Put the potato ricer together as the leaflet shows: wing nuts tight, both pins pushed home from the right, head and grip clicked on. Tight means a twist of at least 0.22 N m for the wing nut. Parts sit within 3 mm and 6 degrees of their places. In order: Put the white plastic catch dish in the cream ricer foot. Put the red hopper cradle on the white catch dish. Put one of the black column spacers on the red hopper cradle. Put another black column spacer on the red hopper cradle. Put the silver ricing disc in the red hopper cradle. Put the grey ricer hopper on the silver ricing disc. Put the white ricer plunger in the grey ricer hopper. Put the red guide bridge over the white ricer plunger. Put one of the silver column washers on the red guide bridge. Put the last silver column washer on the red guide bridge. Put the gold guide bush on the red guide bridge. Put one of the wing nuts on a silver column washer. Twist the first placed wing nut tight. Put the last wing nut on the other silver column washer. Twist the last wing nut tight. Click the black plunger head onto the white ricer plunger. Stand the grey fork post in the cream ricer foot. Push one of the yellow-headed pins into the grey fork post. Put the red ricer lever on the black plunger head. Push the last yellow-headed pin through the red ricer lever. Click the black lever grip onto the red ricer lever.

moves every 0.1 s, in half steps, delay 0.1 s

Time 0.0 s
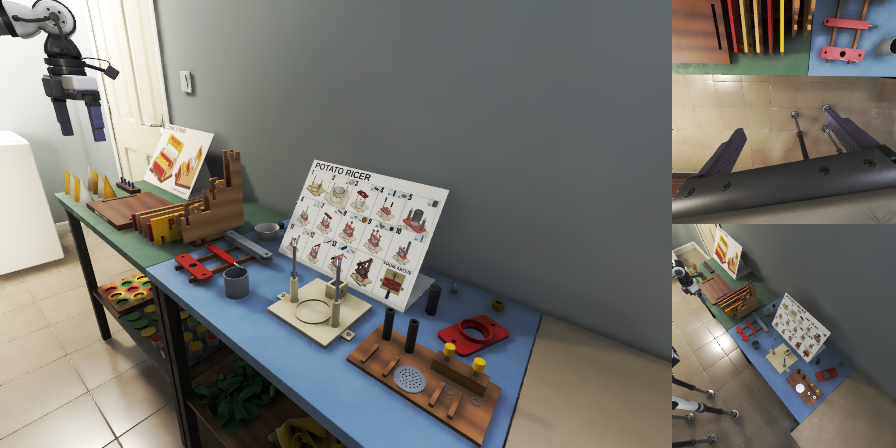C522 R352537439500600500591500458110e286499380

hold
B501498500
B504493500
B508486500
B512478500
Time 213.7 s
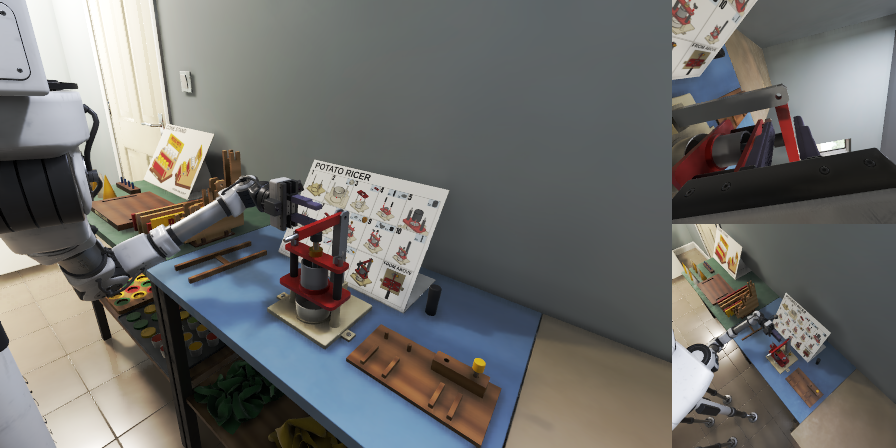C522 R491565407578500438500400501028e378598392

R508500516 B491500500
R509500519 B490500500
R509500519 B489500500
R509500521 B488500500
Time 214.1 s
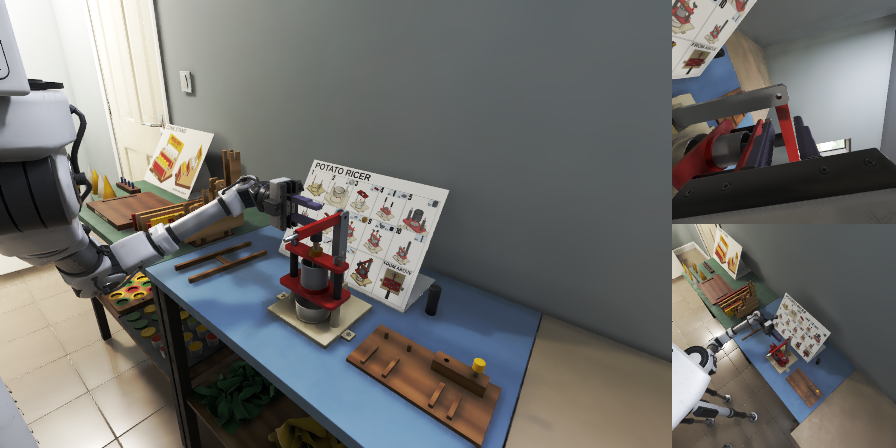C522 R491565407578500438500400501028e378595391

R511500523 B487500500
R511500525 B486500500
R513500527 B486500500
R515498528 B485500500
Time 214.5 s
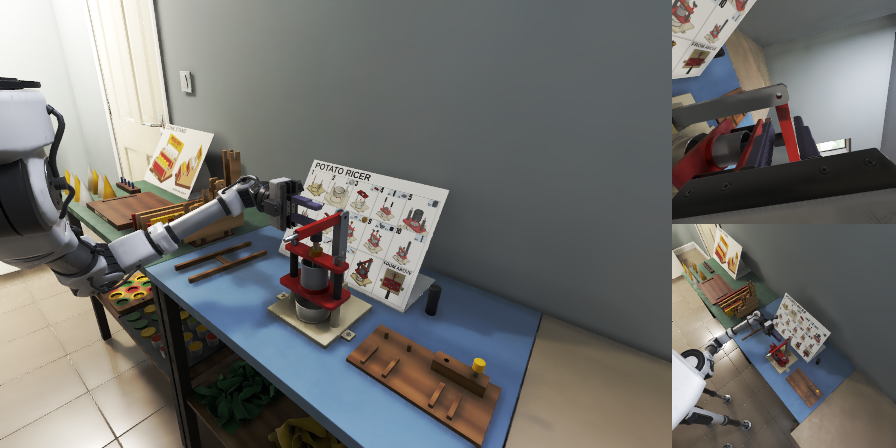C522 R491565407578500438500400501028e378593390

R513500529 B484500500
R512500531 B483500500
R513500529e512482521 B483500500
R515500531 B483500500
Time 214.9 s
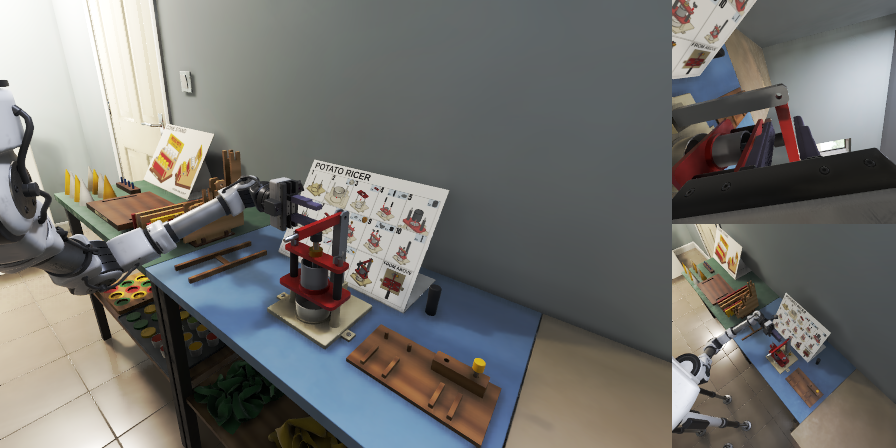C522 R491565407578500438500400501028e379591388

R517500532 B483500500
R517500532 B483500500
R514498532 B483500500
R512498531 B483500500
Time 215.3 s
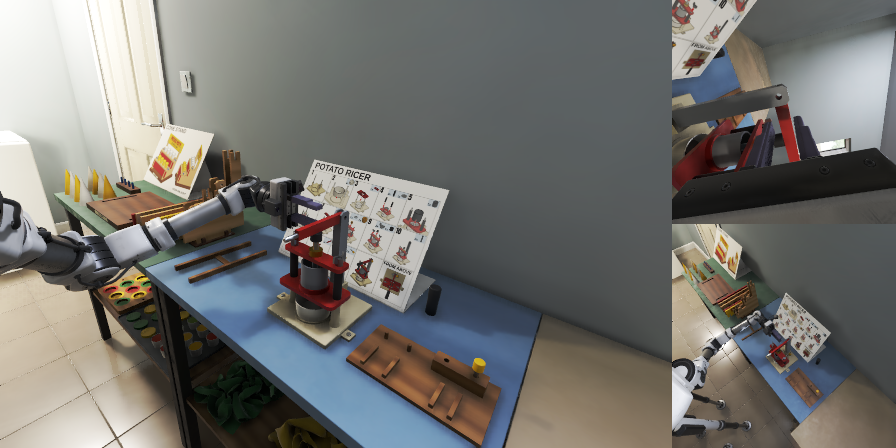C522 R491565407578500438500400501028e380587385

R513500529 B483500500
R515500531 B483500499
R515500528e517480517 B484500499
R513500527e514482515 B485500500
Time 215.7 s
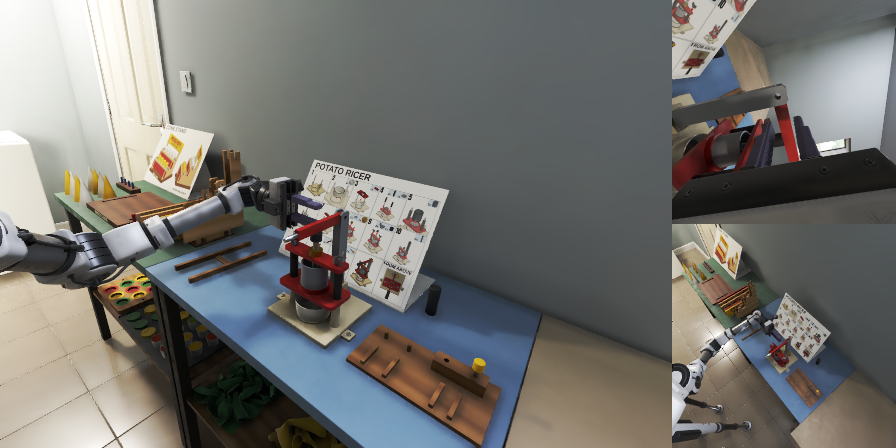C522 R491565407578500438500400501028e381583382

R513500527e515484513 B486500500
R511502525e518486513 B486500500
R511500523 B487500500
R509498521 B488500500
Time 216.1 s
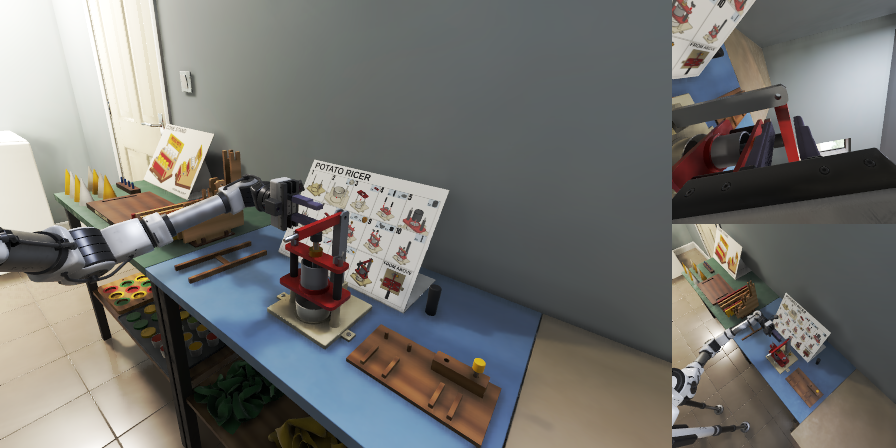C522 R491565406578500438500400501028e382580380

R510500520 B489500500
R509502519 B490500500
R507500515 B492500500
R506498512 B493500500
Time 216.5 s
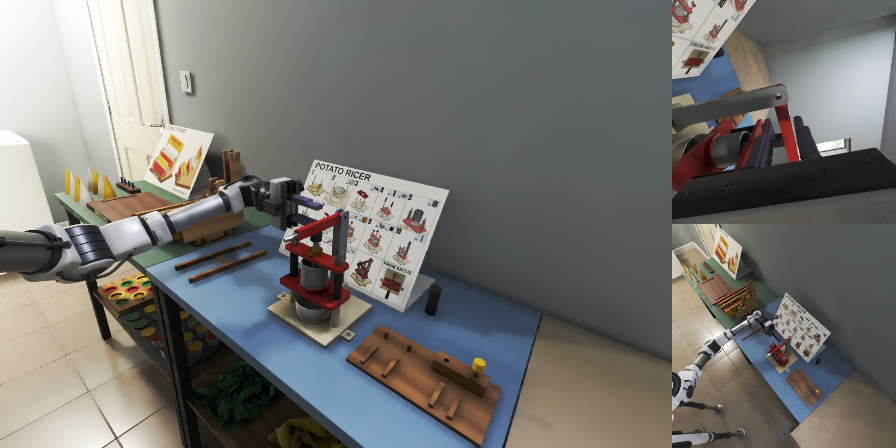C522 R491565406578500438501400501028e384578378

R505500511 B494500500
R504500508 B496500500
B497500500
hold
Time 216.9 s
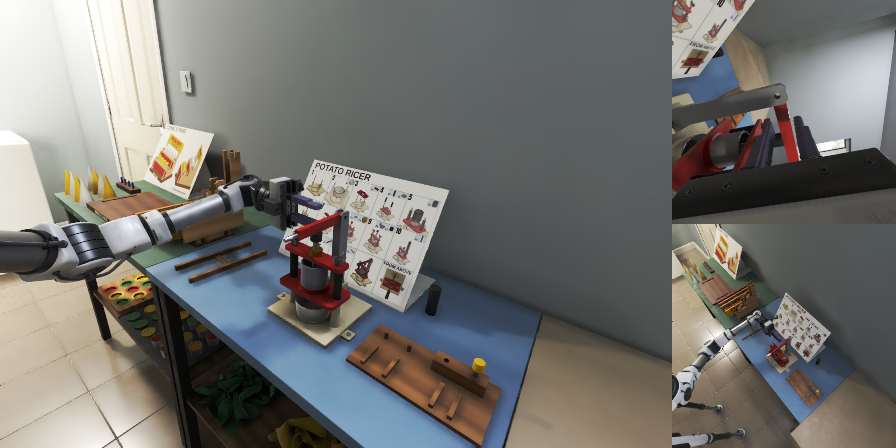C522 R491565406578500438500400501028e384577377

R502502501
hold
hold
hold
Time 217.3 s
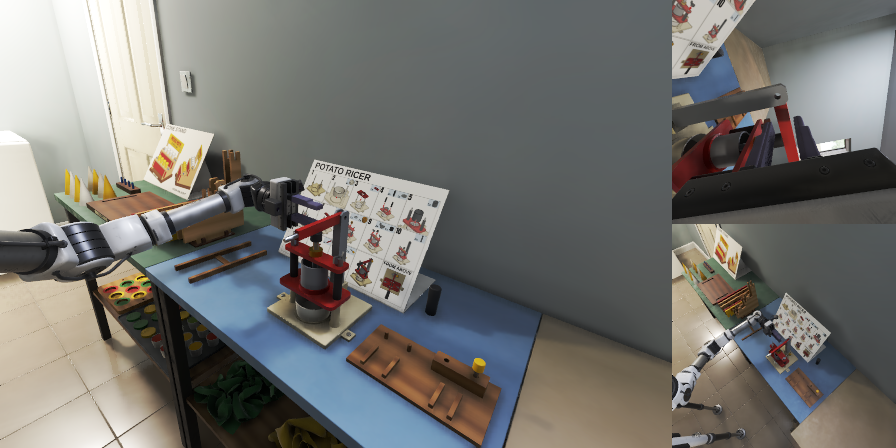C522 R491565406578500438501400501028e385577377

hold
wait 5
R500488500504498501504
R503474500508494503500
R510452493515486506500
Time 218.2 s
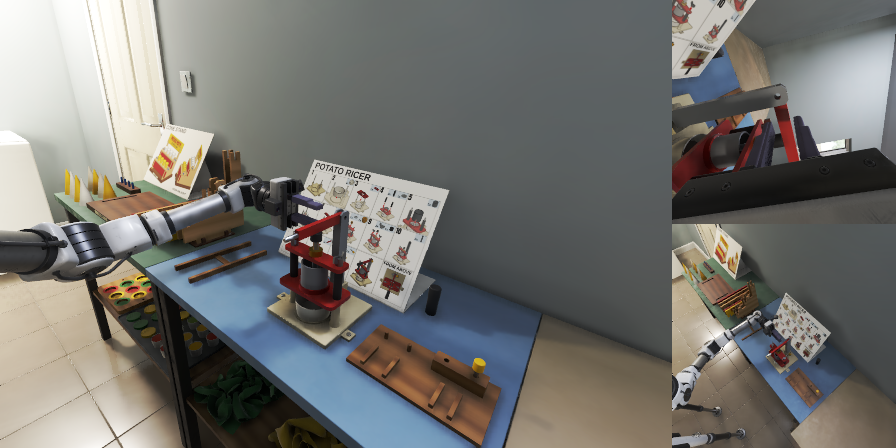C522 R491564406579502439501400499028e383576377

R520436482523482506500
R537436465529480508500e466464513
R556448449532478511500
R566470436533476512500
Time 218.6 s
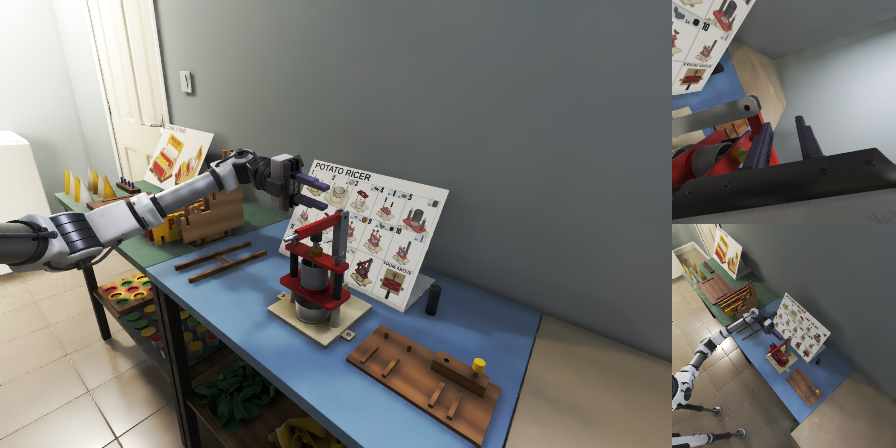C522 R497552401586516451508402482032e377569380

R570492430535476513500
R572512431534478515500e496438522
R572524431534478515500e507418527
R571534433534478517500
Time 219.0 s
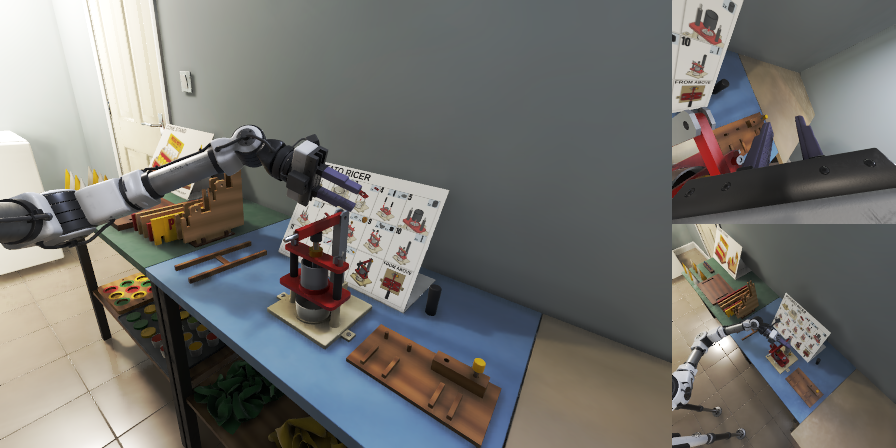C522 R512550387590535472522411461032e377556384

R568542433536480518500
R564546435535482520500
R563550437534482522500
R563552439534482522500
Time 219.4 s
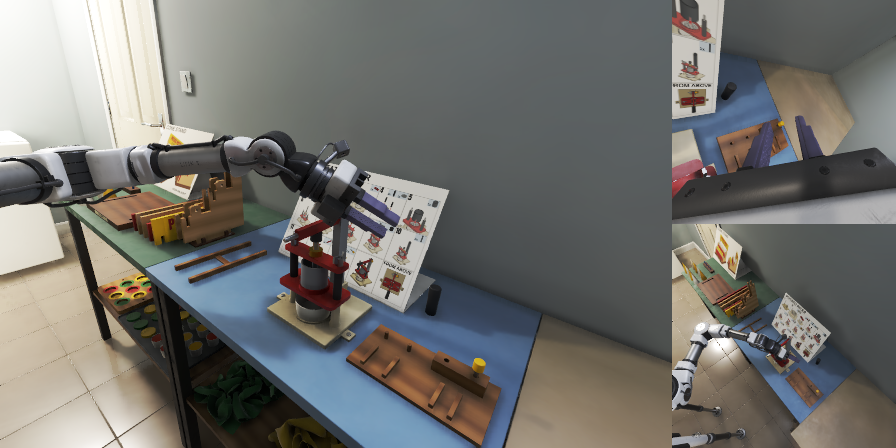C522 R526559373586551495540427444032e390539388

R562554441534482522500
R560556444534482522500
R557558445532484523500e630482473
R557562445530486524500e634480464
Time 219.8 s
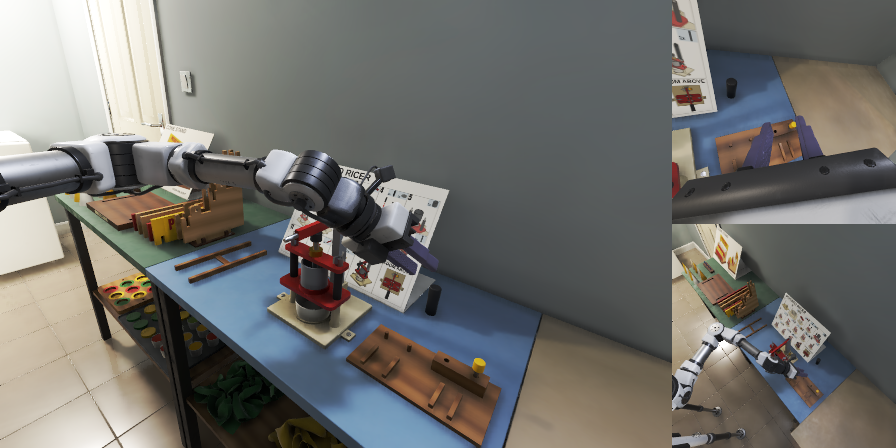C522 R539571360576563519557450435032e416535385

R556564446530486524500
R553568450529486525500
R551568453527486527500e625496425
R547570462525486528500
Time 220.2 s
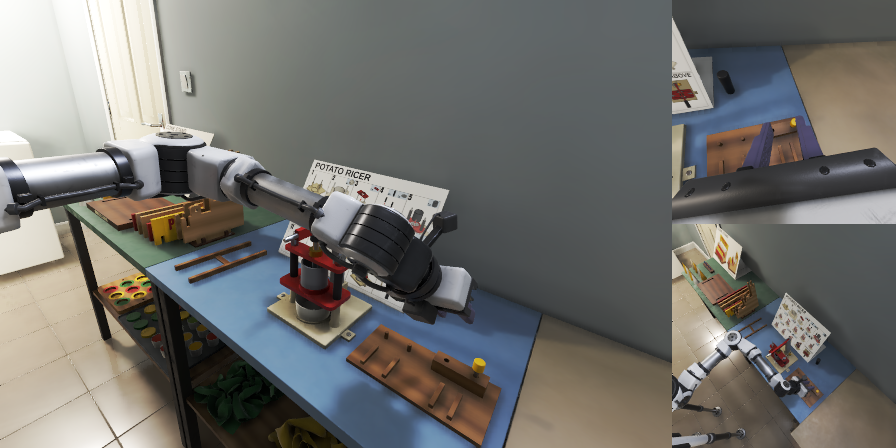C522 R551585349561569540571476434032e443534372

R540566475521488525500
R527554493518492520500
R515532506512496514500
R507514507505498506500
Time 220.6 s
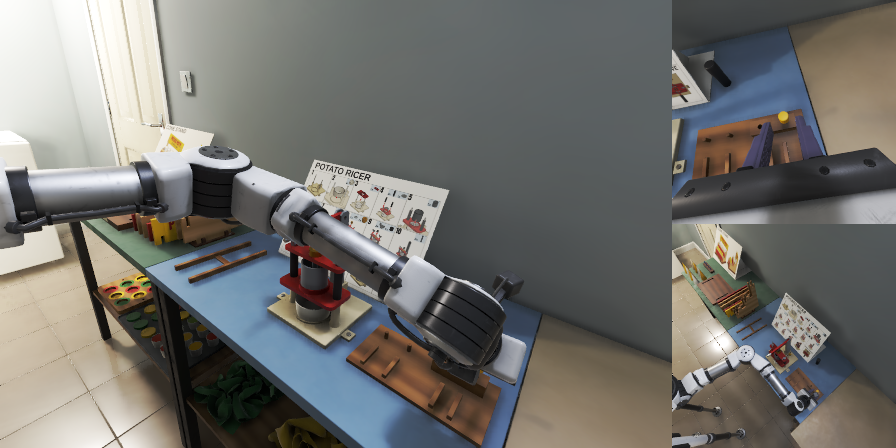C522 R558597345546571553578497437032e456537361

hold
hold
hold
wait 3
R501506506
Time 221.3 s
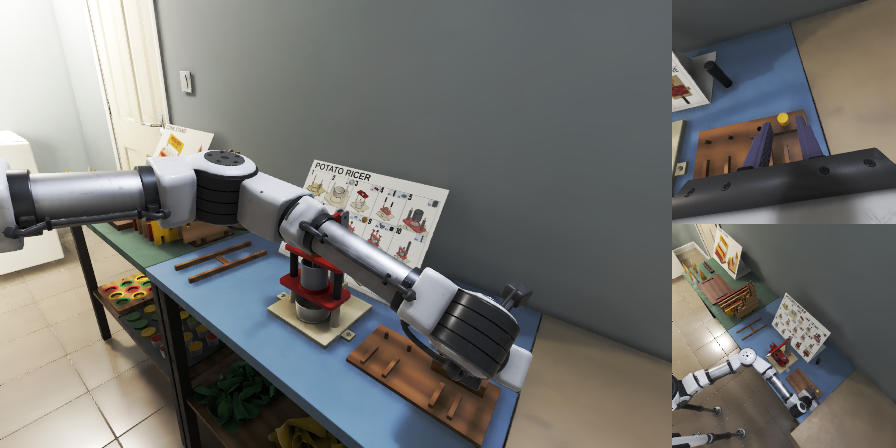C522 R559598346544571556578500438032e458537360

R506512512
R512520518e502504497
R513524519501500498500
R513522517
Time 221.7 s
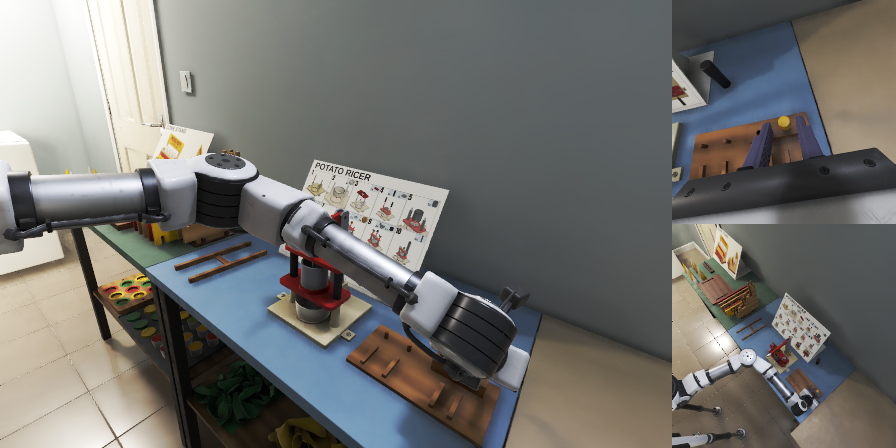C522 R561602349544570556578500438032e458539359

R509518511
R505508506
hold
hold
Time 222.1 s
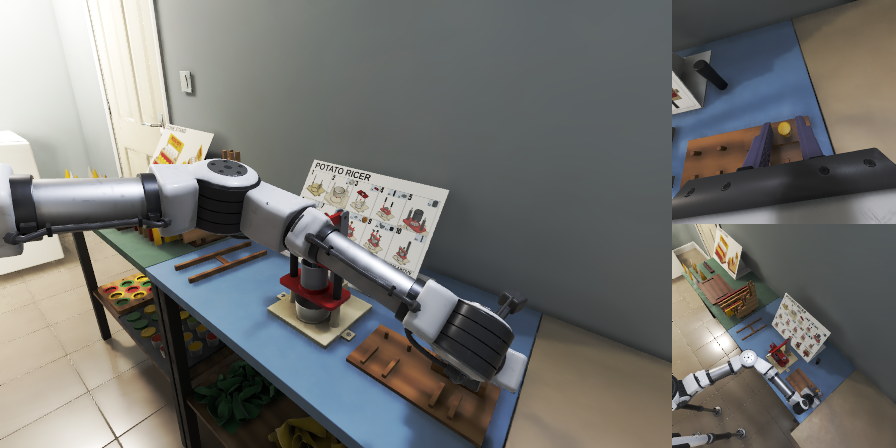C522 R562604351544570556578500438032e459540359

R500500500500500500468
hold
hold
hold
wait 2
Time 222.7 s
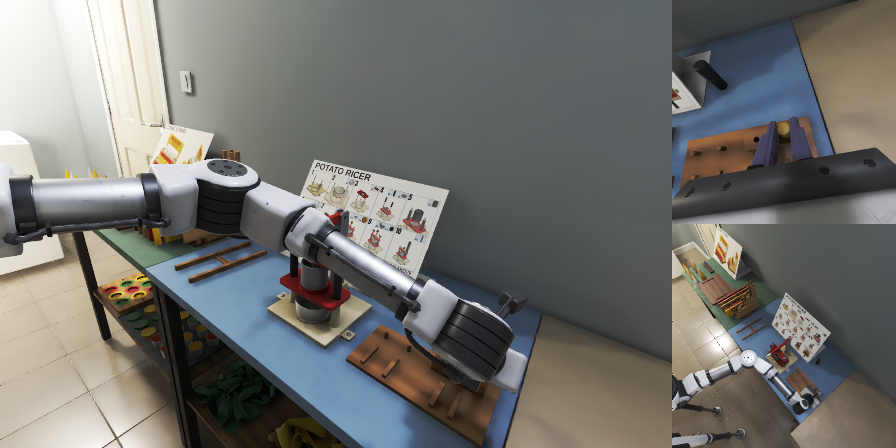C522 R562604351544570556578500438016e459540359

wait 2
R500488500
R500472500
R499454502505502506500
R493442507511506515500e504454498
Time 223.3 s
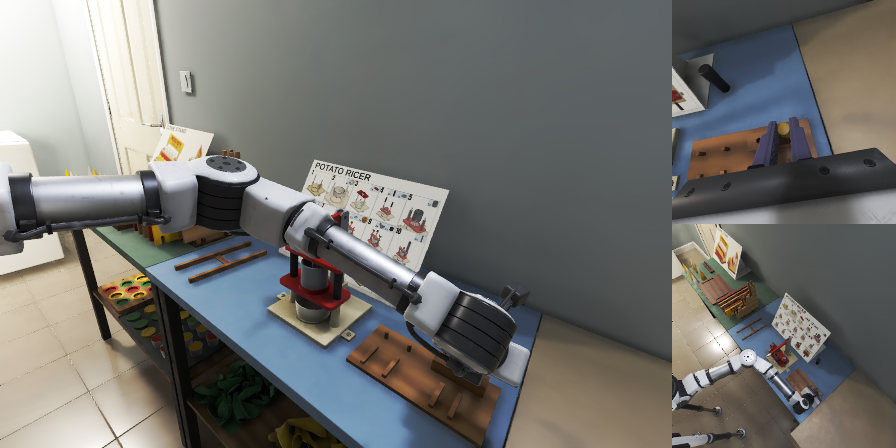C522 R562599351544570557578502437016e459538359

R478436524521512530500
R461440544530516541500
R449450557534518549500
R444456564531518552500e488444506
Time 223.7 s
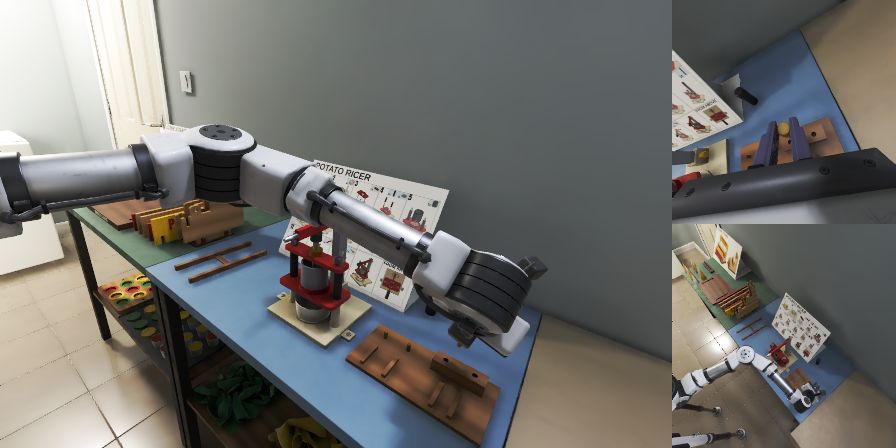C522 R556588357534569564568529433016e458529359

R442460567530516554500e487444505
R441460566528516554500e487452505
R442464564524514556500e485456504
R441464566522514558500
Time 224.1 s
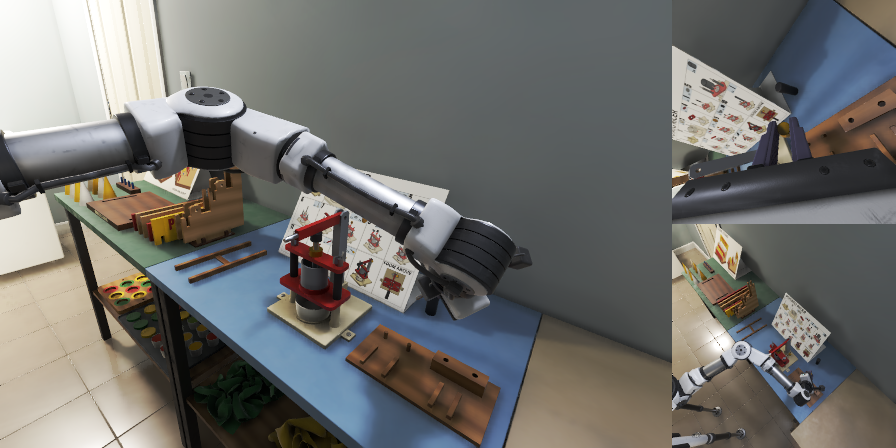C522 R542579373514563576537568437016e455516361

R441464566518514560500
R439464564516512560500
R439464564514512562500e484464501
R437466563513510561500e484466501
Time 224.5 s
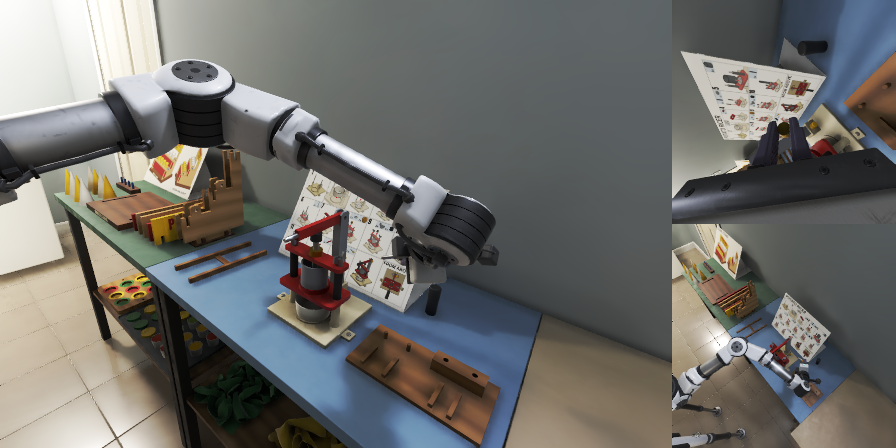C522 R531572385497557582502582443016e452510362

R440470560508508557500e485474504
R445478552505506551500e485480504
R459488537505504538500
R472494522502502524500
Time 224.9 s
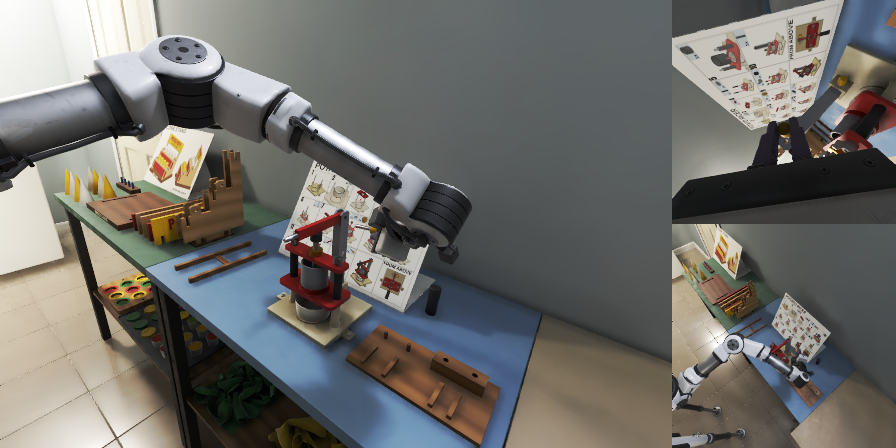C522 R519566397481547586466579449016e448504363

R486498509501502513500
hold
R500500500500500500500
hold
hold
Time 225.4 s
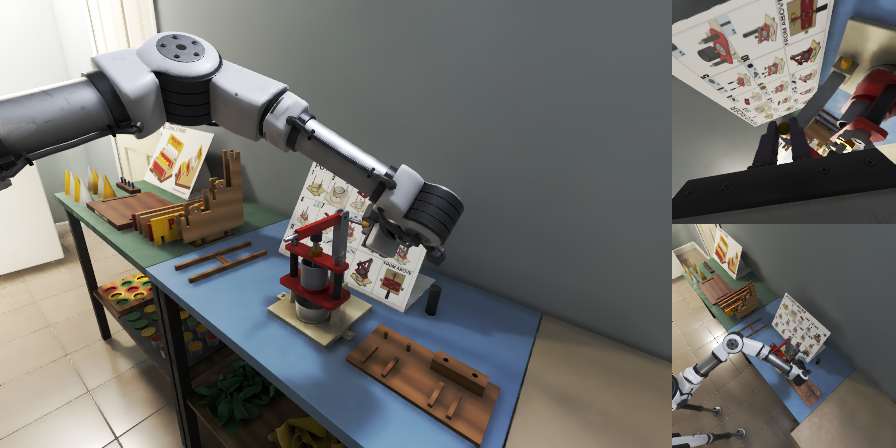C522 R516566399478545586460576450016e447503363

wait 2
R496500505
R493500510
R490500510502502501500
R490500507
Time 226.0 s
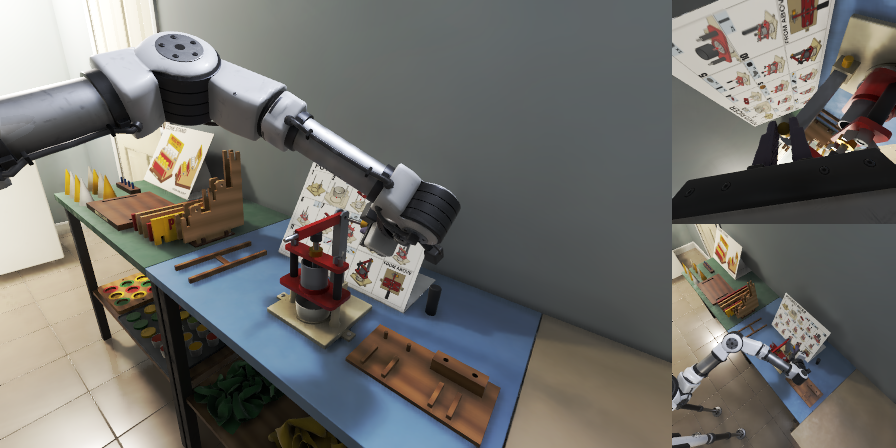C522 R515566400479545586460577450016e447503364

R489500509500500500500
R486500512
R477500518
R471500523e476486512
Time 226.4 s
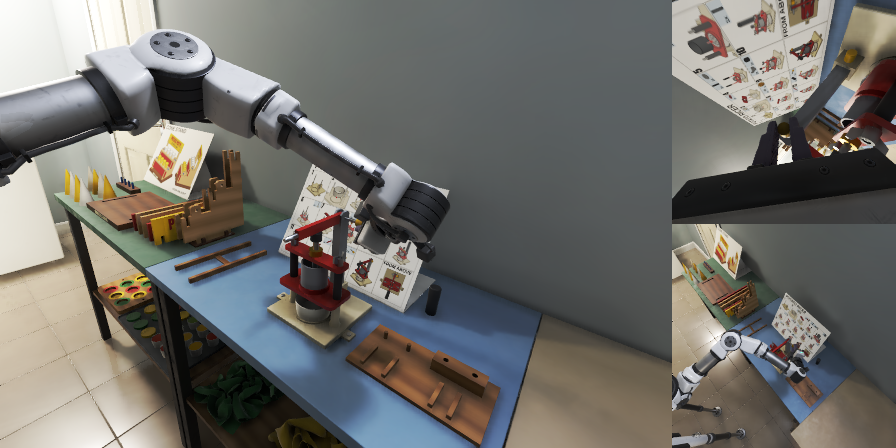C522 R512566403479545587459577450016e443502366

R472498522
R478498516
R487502511
R493500507e490508510
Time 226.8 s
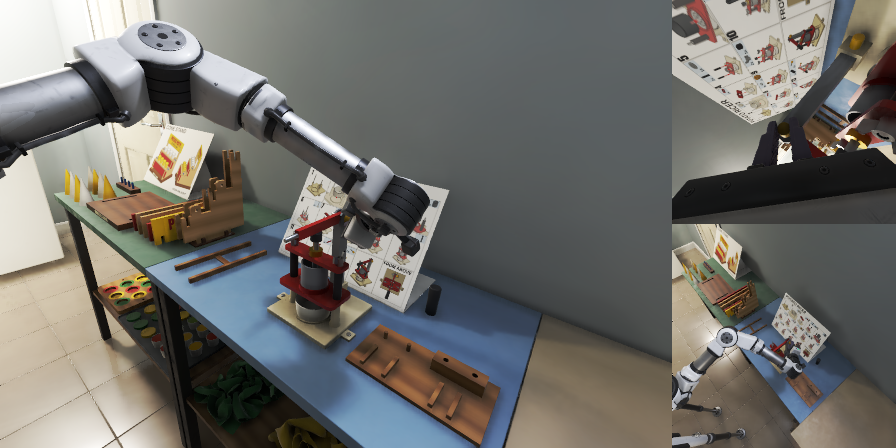C522 R507566406479545587459577450016e439500368

R495500504
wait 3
R500500500500500500510
hold
hold
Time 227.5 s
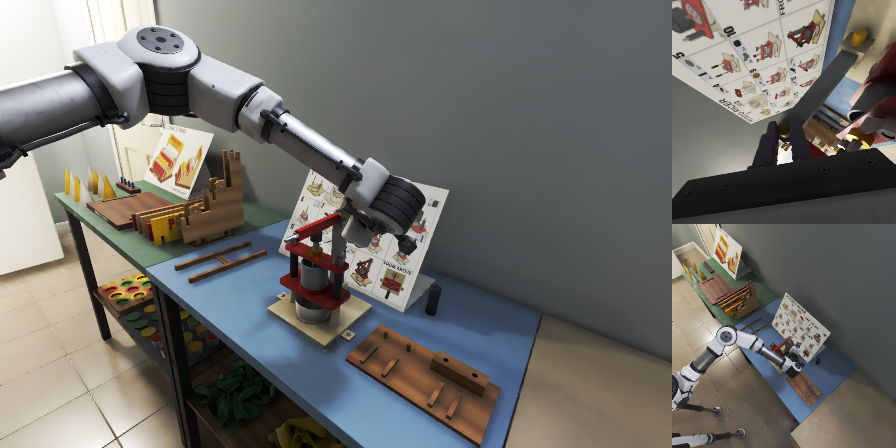C522 R507566407479545587459577450016e438501369

hold
hold
hold
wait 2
R504494488
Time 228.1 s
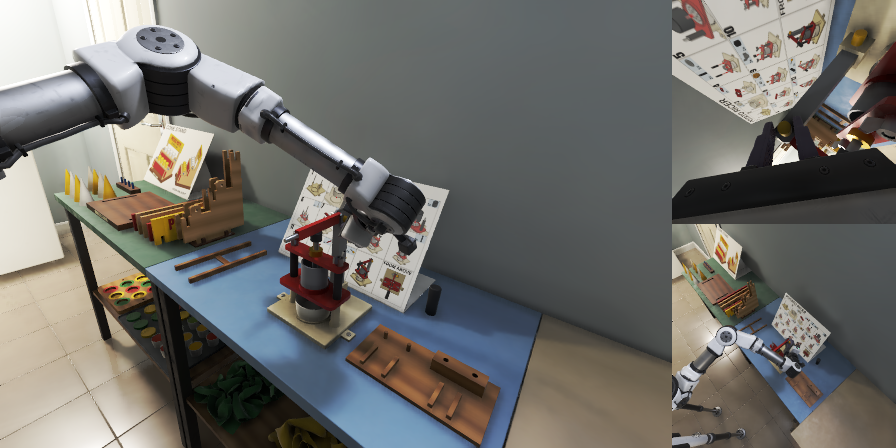C522 R507566407479545587459577450026e438501369

R509488474500502503500
R522486452497510510500
R539496439496520522518
R561522446494530533500e551512467
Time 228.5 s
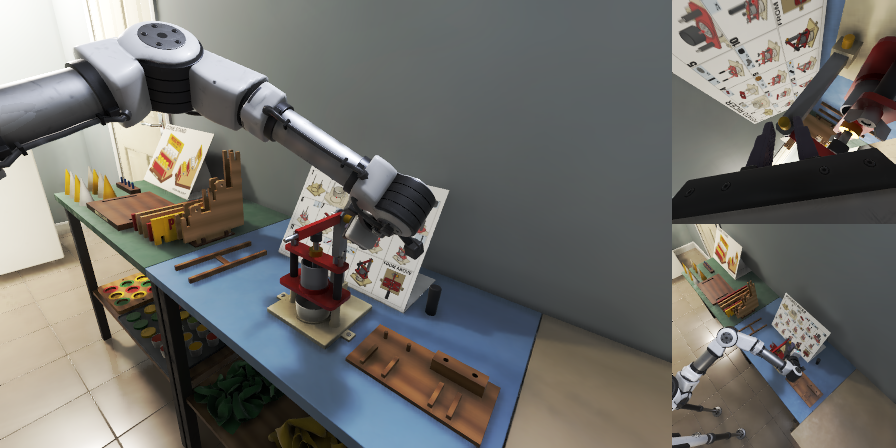C522 R511564398482545587450572452026e442500366

R578552463494536540500e559532466
R586570473494540543500e562548466
R585576477497542542500e560554464
R586576480498542543500e556560464
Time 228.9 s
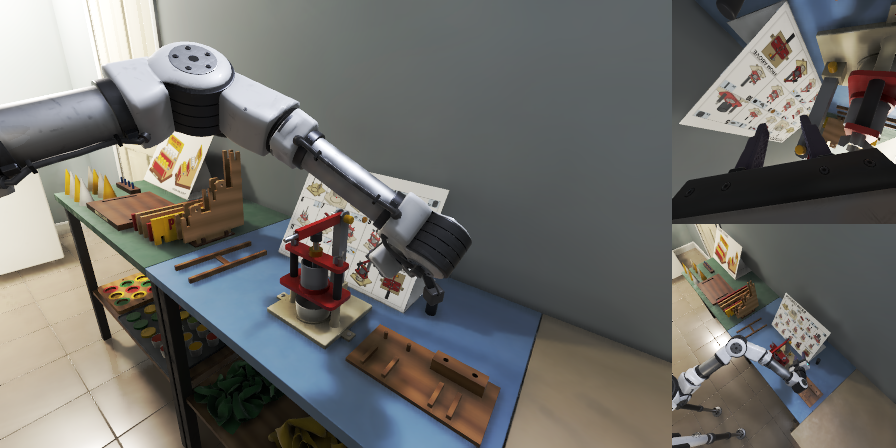C522 R528577391493544589420551468044e455509359

R587576481500542544500e549576469
R588576484503540544500e547586465
R584578489504540542500e540590465
R578574497504538540500e531588468
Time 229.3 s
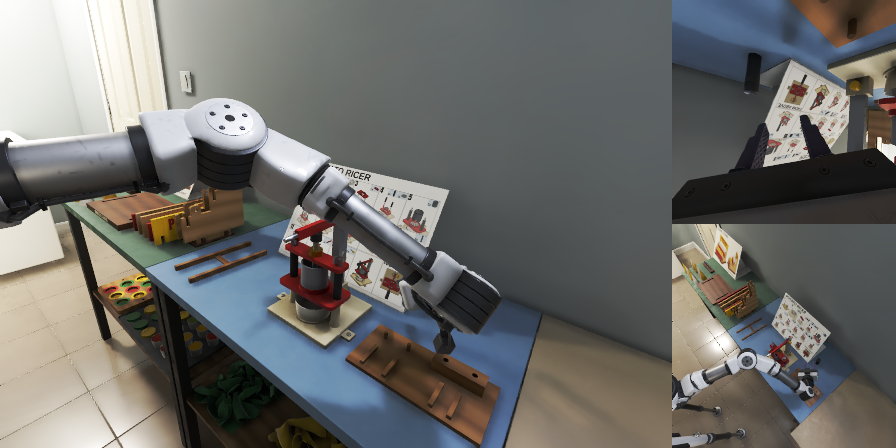C522 R546593388504543590402521495044e465526351

R566566508506534536500e523582468
R543546519505526528500
R521528522503518517500
R507510517
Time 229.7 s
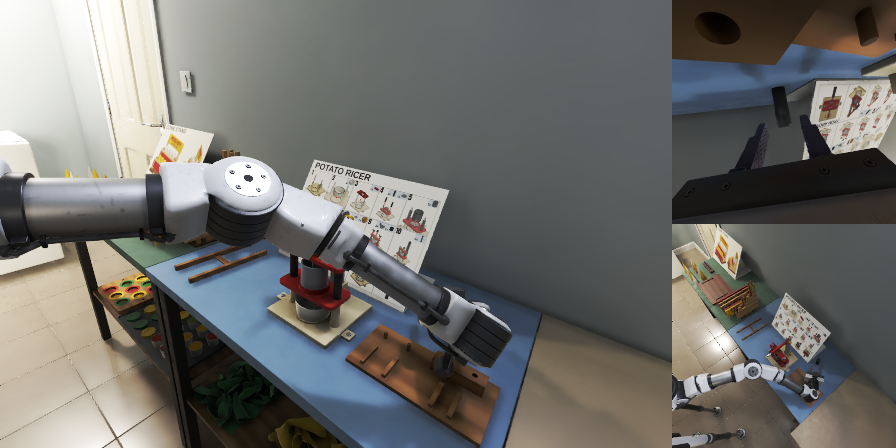C522 R556603391512542590401500513044e468538346

hold
R502500501500500500500
hold
hold
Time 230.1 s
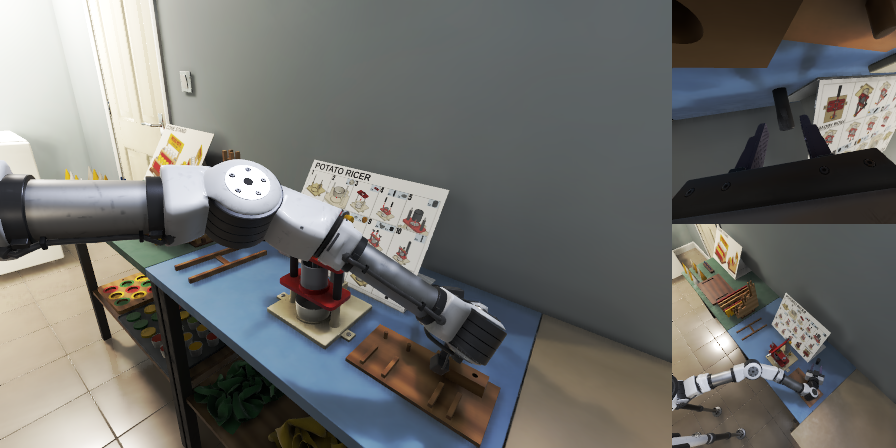C522 R556604391513542590401500514044e468539346

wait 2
R501502508
R502508518e495514504
R501512526e493526507
R502516531
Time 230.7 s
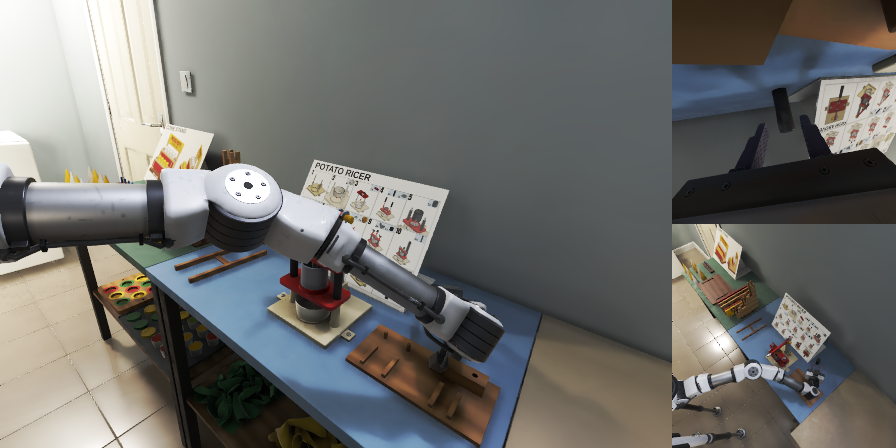C522 R557605395513542590401500514044e467542347

R505516533
R505516533500502500500
R505514528
R502510521
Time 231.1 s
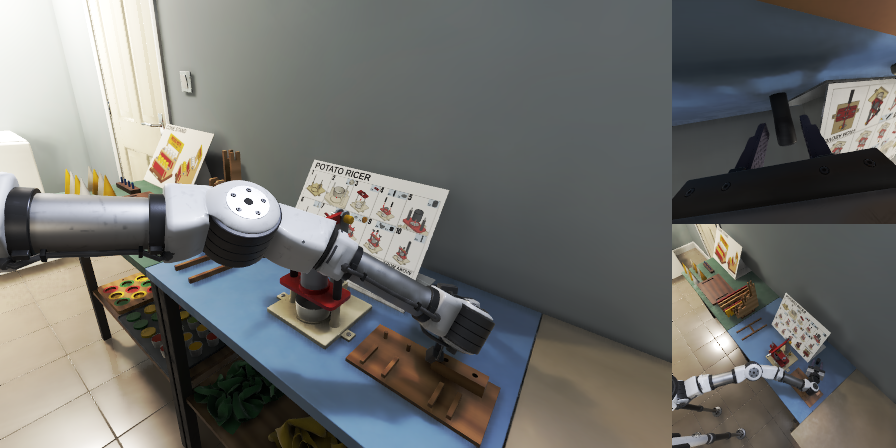C522 R557608402513542590401500515044e467546346

R503506510
hold
hold
R500498500500500500460
R499498502500500500460
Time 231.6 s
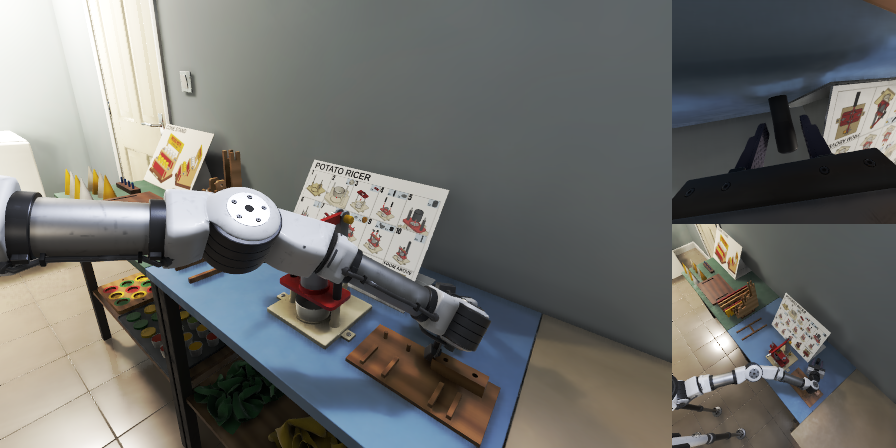C522 R558609403514542590401500515044e468547345

R499500502500500500460
hold
R501500498500500500470
hold
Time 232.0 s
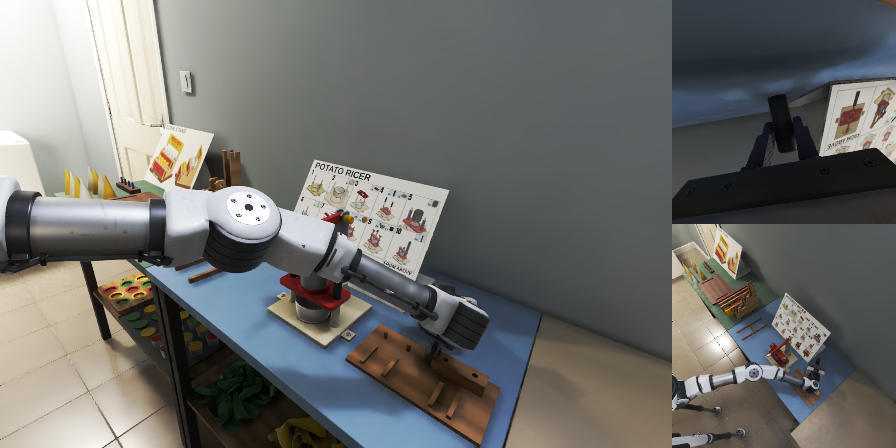C522 R558609403513542590401499515026e468547345

hold
hold
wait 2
R500488500
R500472500
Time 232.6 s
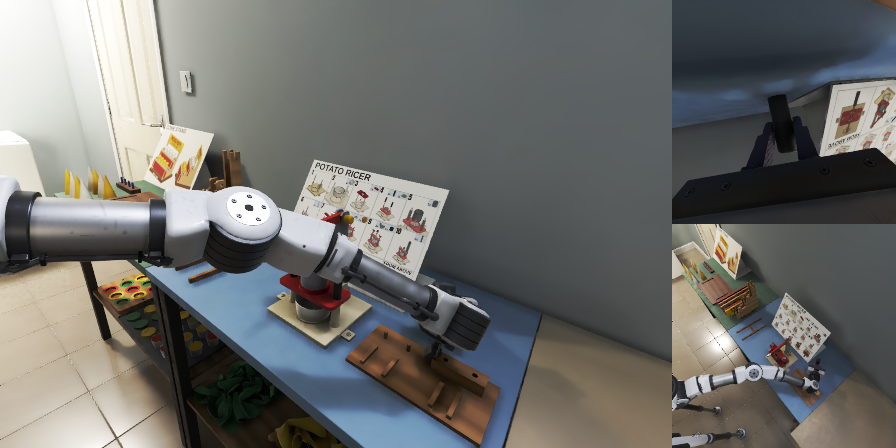C522 R558608403514542590401499515026e467546346

R499444502
R498424499498498496500
R490408497491488479500e482430536
R477406488484476461500
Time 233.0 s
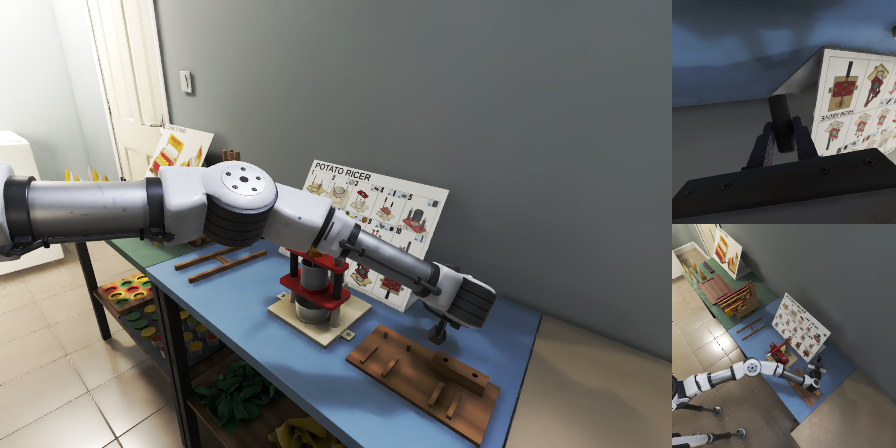C522 R558596403514543589401503514026e466540350

R458412482479470450500
R441422475477468449500
R429434471479466450500
R423446467479464450500e437460553
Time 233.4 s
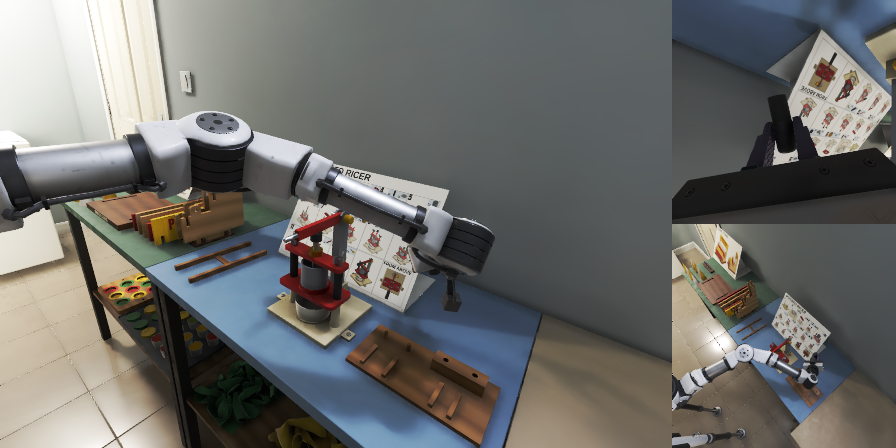C522 R546577397512553584410541487026e453523364

R418456466478462452500e435468549
R417464465479462453500e436478545
R415470464479460453500
R414474463478458455500
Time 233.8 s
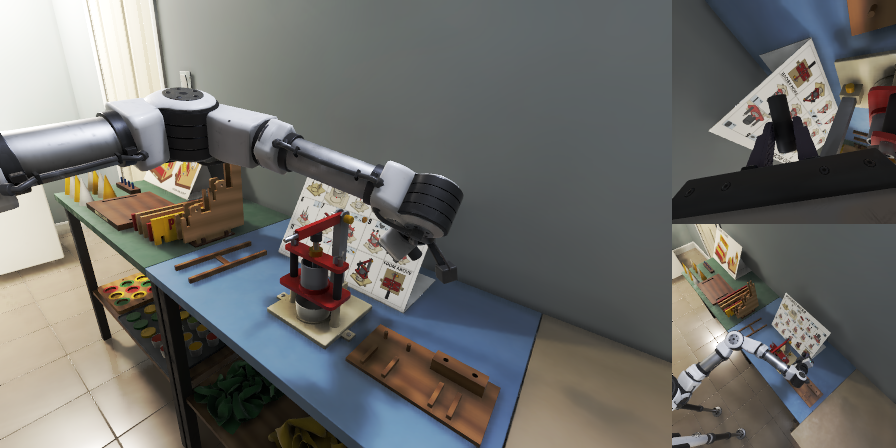C522 R529568390510561579436565458026e439518374

R411478463480456456500e437488533
R411484463482456457500e439462523
R410488460480456459500e437454519
R410490460480454459500e437458516
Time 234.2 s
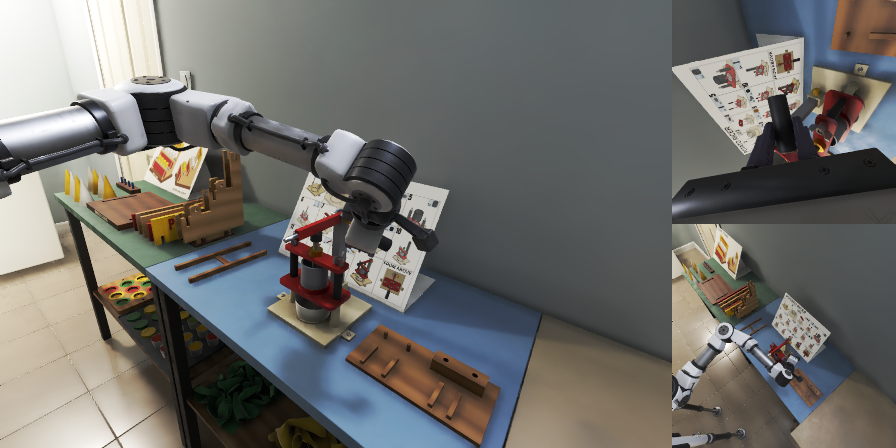C522 R510564382508569572475572435026e426512379

R408494461479452460500e435468515
R408498461481452462500e435470512
R406500460481450462500e435482512
R405502461481450464500e430496516
